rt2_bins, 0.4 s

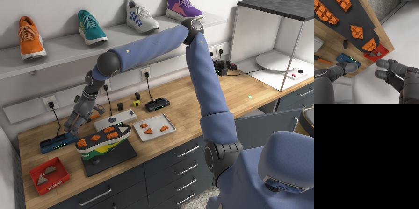R 649 -504 1011, 48 0 -88, 40 89 21, 43, tips 0 -33 159, 15 32 160, -15 32 161. Base. Camera 415 305 1680, -13 -79 -59, -98 19 -4

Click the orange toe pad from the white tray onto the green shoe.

0 52 97 133 127 155 135 184 128 128 128 128 128 128 128 128 128 128 128 128
